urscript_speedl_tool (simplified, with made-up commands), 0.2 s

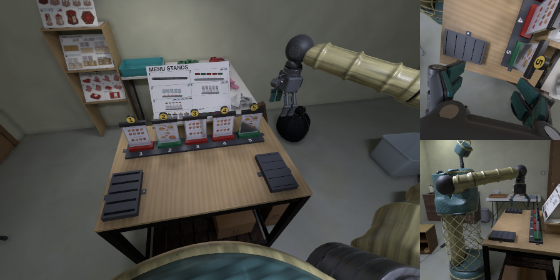R 303 422 642, 0 100 0, -17 0 99, 100. Base. Head -19 44. Camera 677, 0 69 72, 100 0 0

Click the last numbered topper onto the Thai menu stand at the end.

halt
